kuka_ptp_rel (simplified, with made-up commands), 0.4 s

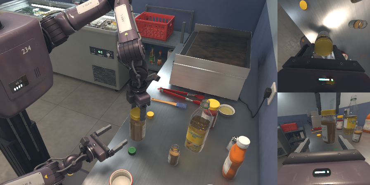R joints 54 30 -122 96 45 6 -126, 405 114 1006, 40 92 0, 92 -40 0, 100. L joints 122 37 -130 108 -64 18 -151, 470 195 1092, 0 0 -100, 80 -59 0, 63. Torso joints 865. Camera 725 -379 1693, -32 72 -62, 91 41 1

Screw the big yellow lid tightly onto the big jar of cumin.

L: PTP_REL {A1 -2.60, A2 -0.11, A3 0.25, A4 -6.79, A5 -0.93, A6 0.98, A7 9.71}
L: GRIP(59.0)
